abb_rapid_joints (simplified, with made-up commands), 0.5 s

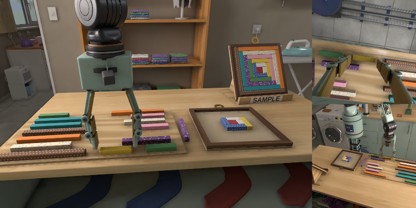R joints -48 53 91 0 36 48, 604 637 49, 0 0 -100, -1 100 0, 99. Torso joints 223. Base. Camera 105 560 371, 91 -7 -40, -8 -100 0
MoveAbsJ [-48.0,53.3,91.0,-0.1,35.8,47.5], v10, fine, tool0;
g_MoveTo 99.4;
Set_torso [222.9];
Set_base [0.0,0.0,0.0];

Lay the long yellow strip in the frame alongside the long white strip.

MoveAbsJ [-48.0,54.4,90.9,-0.1,34.9,47.8], v40, fine, tool0;
g_MoveTo 80.3;
